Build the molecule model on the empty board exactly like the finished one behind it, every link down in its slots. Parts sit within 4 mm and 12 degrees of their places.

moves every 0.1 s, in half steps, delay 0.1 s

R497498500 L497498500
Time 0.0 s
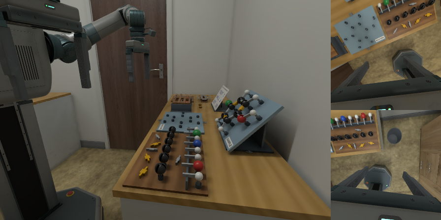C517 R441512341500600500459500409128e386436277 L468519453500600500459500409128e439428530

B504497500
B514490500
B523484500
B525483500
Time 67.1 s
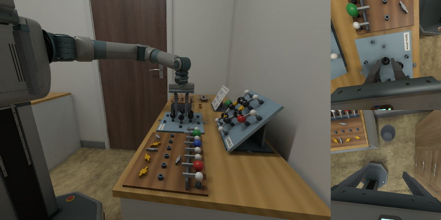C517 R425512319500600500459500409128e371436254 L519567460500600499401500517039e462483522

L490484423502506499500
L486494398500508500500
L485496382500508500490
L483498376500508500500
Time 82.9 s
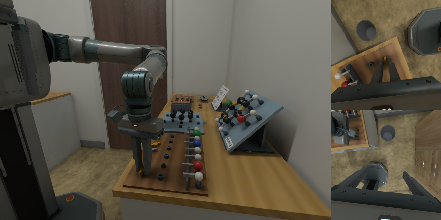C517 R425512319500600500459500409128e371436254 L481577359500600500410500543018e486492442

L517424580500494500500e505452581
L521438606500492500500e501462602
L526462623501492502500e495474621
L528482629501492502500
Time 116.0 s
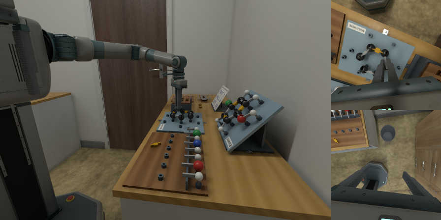C517 R425512319500600500459500409128e371437253 L517566487499600499465500594011e448481535

hold
hold
hold
L496496498
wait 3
L499498498
L499500498501500502500
L497504500
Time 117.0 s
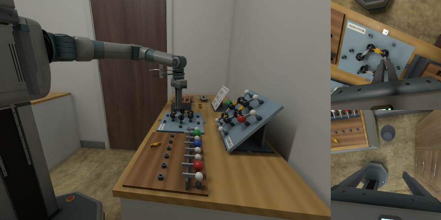C517 R425512319500600500459500409128e371437253 L517566487499600500465500594011e448481535

L497508500
L497510500500498500500
L497510500
L497508500
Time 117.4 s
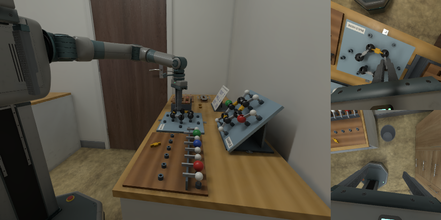C517 R425512319500600500459500409128e371437253 L517567487499600500464500593011e449482534

L497508500
L499508498
L499510498
L499510498
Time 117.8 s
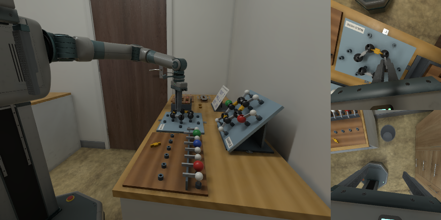C517 R425512319500600500459500409128e371437253 L517569487499600500464500593011e449482534

L497510500
L497508500
hold
hold
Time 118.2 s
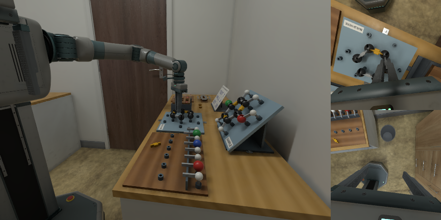C517 R425512319500600500459500409128e371437253 L517572487499600500464500593011e450483534

hold
L497496500500500500508
hold
hold
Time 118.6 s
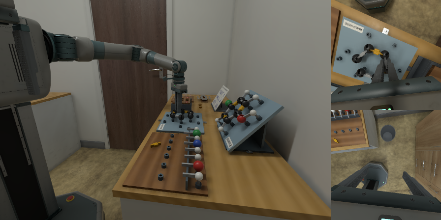C517 R425512319500600500459500409128e371437253 L517572487499600500464500593019e450483534

hold
L499494498
L499482498
L498468497
L496458495
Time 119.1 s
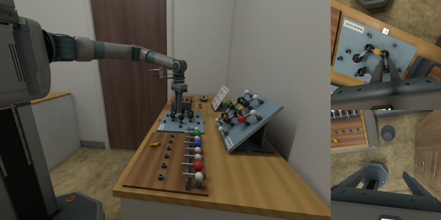C517 R425512319500600500459500409128e371437253 L517571487498600500464500593019e450483534

L493460488
L484472465
L476484438500498500500e519492486
L466492408500496500500e529492476
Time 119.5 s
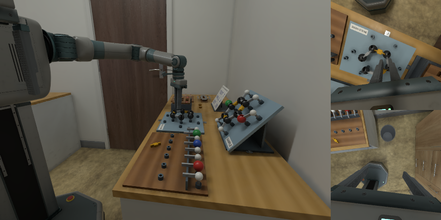C517 R425512319500600500459500409128e371437253 L516565484499600500464500593019e449482534

L461496387500494500505e539494466
L454498375e545498457
L455498372500494500505e550500450
L452498371500494500500e554502442
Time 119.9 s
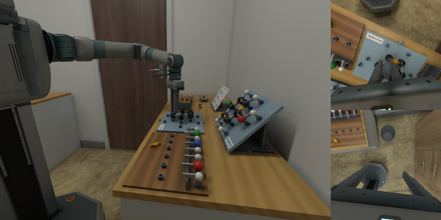C517 R425512319500600500459500409128e371437253 L510564465499600500461500592029e455480529

L453498370499494498500e558498437
L453498370499494498500
L453496370
L452498371500496500500
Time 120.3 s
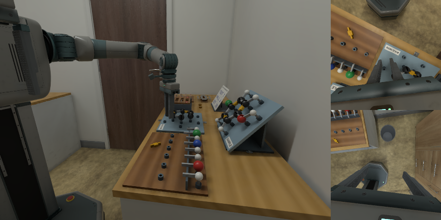C517 R425512319500600500459500409128e371437253 L502565443500600500458500591029e464480519

L455500372500494500500
L455510372e559506401
L454522375498494501500e556512391
L456538383498494501500
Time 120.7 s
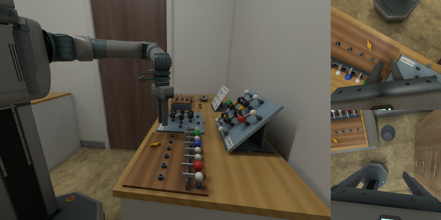C517 R425512319500600500459500409128e371437253 L494566421500600501455499589029e474481504

L462546396
L472542421499496498500
L481530447
L488516474
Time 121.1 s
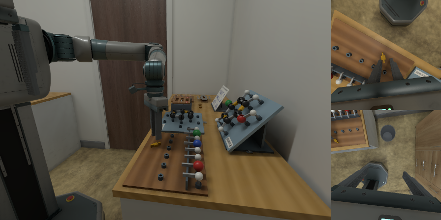C517 R425512319500600500459500409128e371437253 L488573404500600501452499588029e481485487

hold
L496500498
hold
hold
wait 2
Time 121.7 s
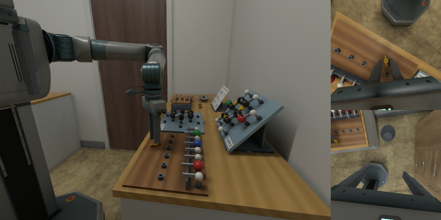C517 R425512319500600500459500409128e371437253 L487575401500600500452500588029e482487484

hold
L500498503
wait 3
L498506501500498500500
L498514501500496500500
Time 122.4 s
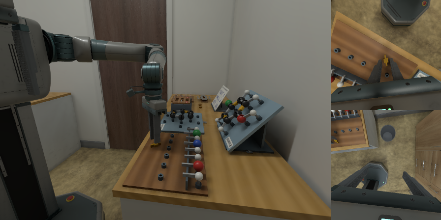C517 R425512319500600500459500409128e371437253 L487574402500600500452500588029e482487484

L498524501
L500528500
L500524500500498500500
L498518501
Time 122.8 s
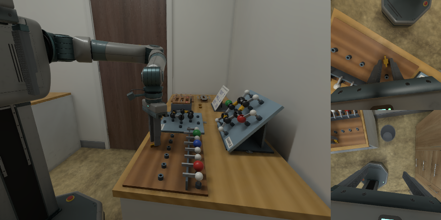C517 R425512319500600500459500409128e371437253 L488578402500600500451500587029e482489484

L497510500
hold
hold
hold
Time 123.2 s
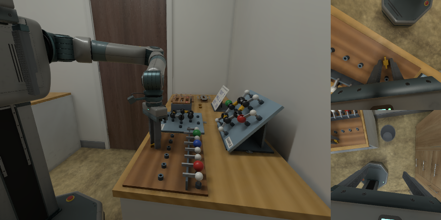C517 R425512319500600500459500409128e371437253 L488581402500600500450500587029e482490483

L498498501500500500485
hold
hold
hold
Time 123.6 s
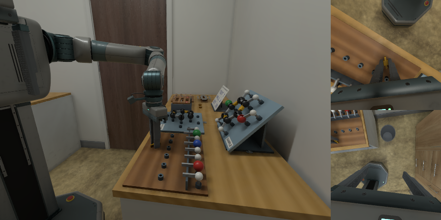C517 R425512319500600500459500409128e371437253 L488581402500600500450500587018e482490483

L498488501
L498472501
L506450511500502500500e498472511
L516428528e493456530
L529422553500504500500
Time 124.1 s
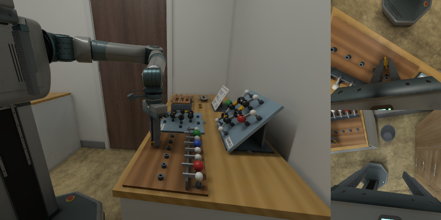C517 R425512319500600500459500409128e371437253 L488577402500600500450500587018e482488484

L544430577500506500500
L556452595500506500500
L563472605500506500500
L563488608500508500500
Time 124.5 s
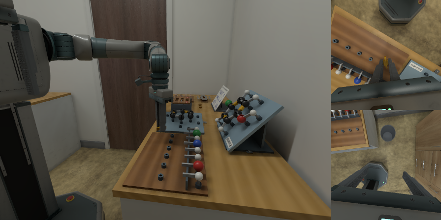C517 R424512319500600500459500409128e371436253 L495565413500600500453500588018e478481495

L564496607502508499500
L564498607502508499500e467496557
L564498607502508499500e470494550
L563498608
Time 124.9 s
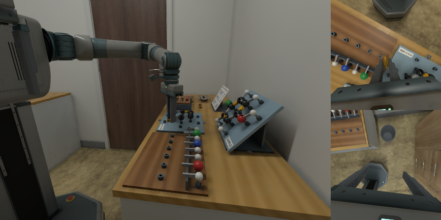C517 R425512319500600500459500409128e371436253 L506564432499600500457500590018e472481508

L563498608502506499500
L560496605502508499500
L558496599500508500500
L550500585500506500500
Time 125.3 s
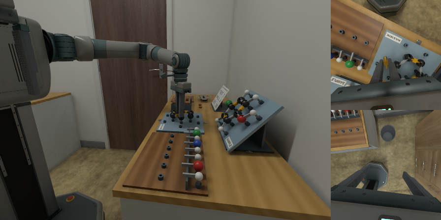C517 R425512319500600500459500409128e371437253 L518564450499600500461500592018e466481516

L539504566502504499500
L524506542500504497500
L511504522
L503502508
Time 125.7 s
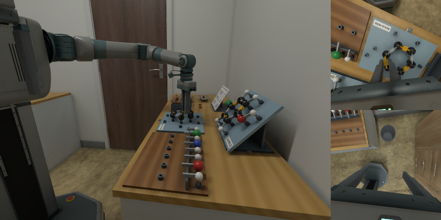C517 R425512319500600500459500409128e371437253 L526565463499600500464500593018e464481519

hold
hold
L497498500
hold
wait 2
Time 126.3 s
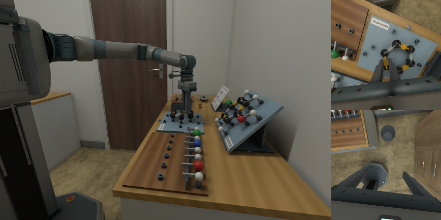C517 R425512319500600500459500409128e371437253 L526566464500600500464500593018e463482520

hold
L498496497
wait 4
L497498500
L497500500
L498504501
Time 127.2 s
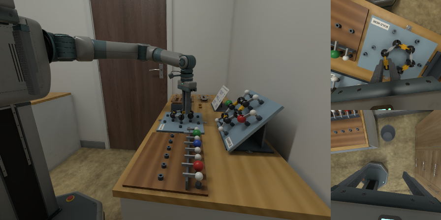C517 R425512319500600500459500409128e371437253 L526566464500600500464500593018e463482520

L498508501e508498491
L497510500
L497510500502500499500
L497510500
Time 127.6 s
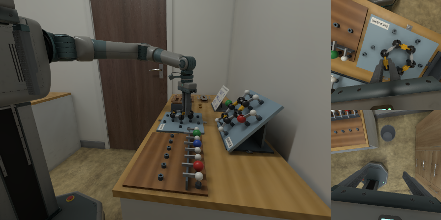C517 R425512319500600500459500409128e371437253 L526568464500600500464500593018e464482519

L497510500
L497510500
L499510498
L499510498
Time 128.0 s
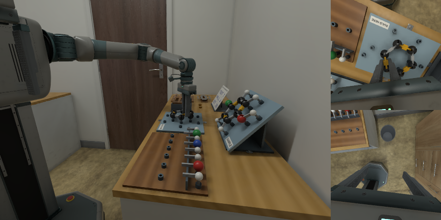C517 R425512319500600500459500409128e371437253 L526570464500600500464500593018e464482519

L497510500
L497508500
hold
hold
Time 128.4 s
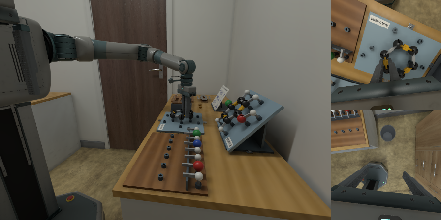C517 R425512319500600500459500409128e371437253 L526572464500600500464500593018e464483519

hold
L497496500500500500510
L497496500500500500508
hold
hold
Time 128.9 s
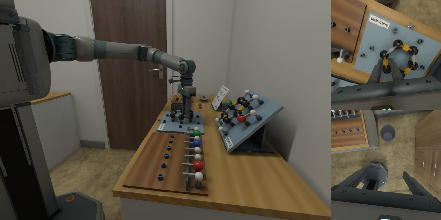C517 R425512319500600500459500409128e371437253 L526572464500600500464500593028e464483519

L499494498
L499482498
L498468497
L496458495
L499458488500504500500
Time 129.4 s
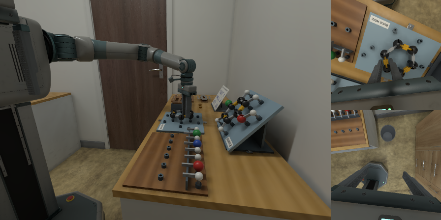C517 R425512319500600500459500409128e371437253 L526570464500600500464500593026e464482519

L504470465500512500500
L509484438500520500500
L514494408501530502500e550498430
L518496387501538502500e555494417
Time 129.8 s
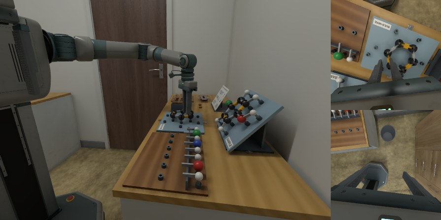C517 R425512319500600500459500409128e371437253 L527565459500600500470500595026e466481516

L520496376500542500500
L519498374500544500500
L517500382499542498500
L515504396499540498500
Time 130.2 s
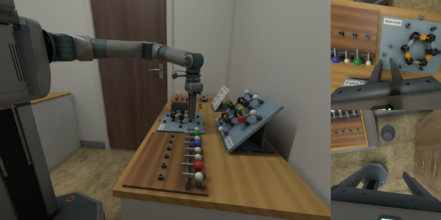C517 R425512319500600500459500409128e371437253 L531565439499600501493499600026e475481501

L510508423499532498500
L506508448500522500500
L504504472500512500500
hold
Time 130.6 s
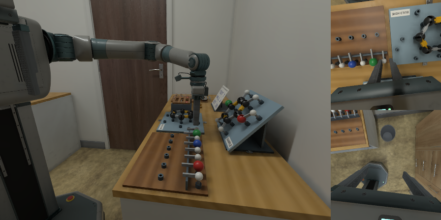C517 R425512319500600500459500409128e371437253 L533566424499600501513500599026e481482489

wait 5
L498498501
hold
hold
L497506502499500498500
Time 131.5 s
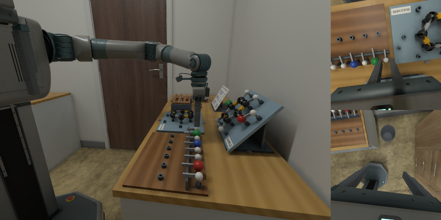C517 R425512319500600500459500409128e371437253 L533566423499600500516500599026e481483488

L497516502
L497532502
L497540500e505516486
L497536500
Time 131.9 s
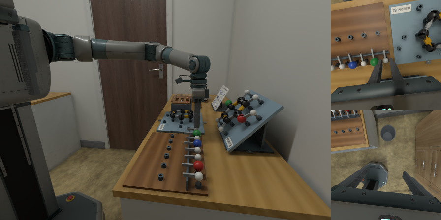C517 R425512319500600500459500409128e371437253 L533569423500600500516500599026e481484488

L499526498
hold
hold
L497500500
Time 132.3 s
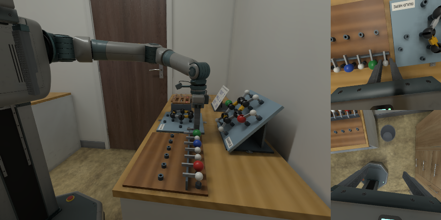C517 R425512319500600500459500409128e371437253 L533575423500600500516500599026e481486487

L497498500500500500491
hold
hold
hold
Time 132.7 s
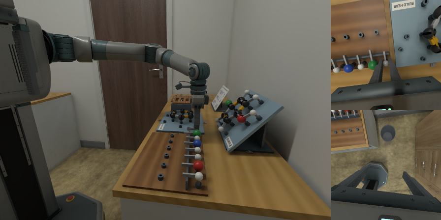C517 R425512319500600500459500409128e371437253 L533575423500600500516500599020e481486487

L497496500
L497482500
L497462500
L498436501
L499420506500498500500
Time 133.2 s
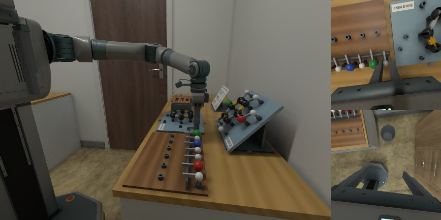C517 R425512319500600500459500409128e371437253 L533571423500600500516500599020e481485488

L503424520500494500500
L507440542500490500500
L512462570500484500500e486482535
L518480594500480500500e480490547
